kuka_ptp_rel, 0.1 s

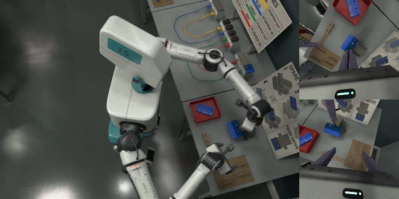R joints 71 61 -70 121 -109 67 24, 499 -176 138, 44 32 -84, 59 -81 0, 108. L joints 94 -5 -87 46 -89 95 -151, 562 -20 154, 0 1 -100, 36 93 1, 4. Torso joints 391. Base. Camera 205 -489 1432, -9 39 -92, 99 17 -3

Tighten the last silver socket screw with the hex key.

R: PTP_REL {A1 -0.03, A2 0.09, A3 0.02, A4 0.03, A5 0.03, A6 -0.07, A7 -0.05}
L: PTP_REL {A1 0.33, A2 -0.65, A3 0.06, A4 -1.16, A5 0.12, A6 0.41, A7 -1.35}
L: GRIP(0.4)
